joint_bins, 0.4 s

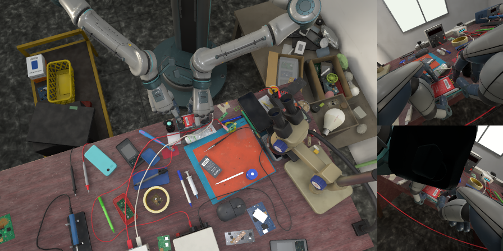R joints 92 16 74 90 59 45 -136, 532 149 13, -13 20 -97, 82 57 1, 0, tips 32 78 94, 29 109 116, 5 29 74, -8 26 69, -19 28 64. L joints 88 69 71 124 2 76 -86, 549 228 7, 31 -18 -93, -82 -55 -17, 18, tips 17 -21 105, 17 -75 106, 7 -33 70, -8 -29 65, -17 -31 57. Torso joints 691. Camera 860 341 1011, -27 -11 -96, -32 95 -2

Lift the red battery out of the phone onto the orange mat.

131 125 129 129 127 131 131 0 128 128 128 128 129 128 128 128 128 128 128 128 128 128 128 135 132 135 121 173 115 111 53 128 128 128 128 129 128 128 126 136 128 127 136 127 128 132 128
